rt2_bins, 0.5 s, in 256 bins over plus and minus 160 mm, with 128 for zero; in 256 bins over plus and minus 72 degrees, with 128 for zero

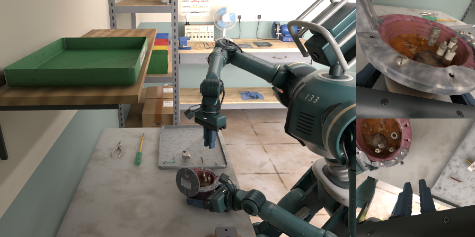R 406 -68 163, 0 0 -100, 60 -80 0, 13. L 449 35 24, 70 -65 -29, -68 -74 2, 99. Base. Camera 568 956 703, -5 -92 -39, -100 5 -1

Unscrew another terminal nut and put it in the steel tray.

0 149 177 113 128 128 126 224 128 128 128 128 128 128 49 128 128 128
